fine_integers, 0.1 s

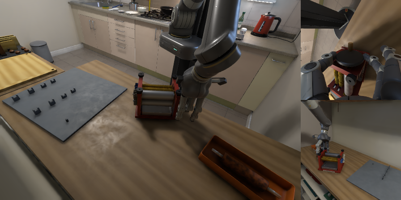R 344 380 110, -26 -40 -88, 49 73 -48, 77, tips 0 -54 176, 30 95 176, 0 46 178, -30 95 176. Base. Camera 745 682 480, -45 -62 -65, -84 54 7
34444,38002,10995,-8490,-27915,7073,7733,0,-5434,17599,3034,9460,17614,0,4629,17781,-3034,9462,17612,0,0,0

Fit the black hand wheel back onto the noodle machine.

34474,37987,10985,-8486,-27915,7074,8071,0,-5673,17598,3034,9501,17603,0,4870,17794,-3034,9503,17602,-2,0,2
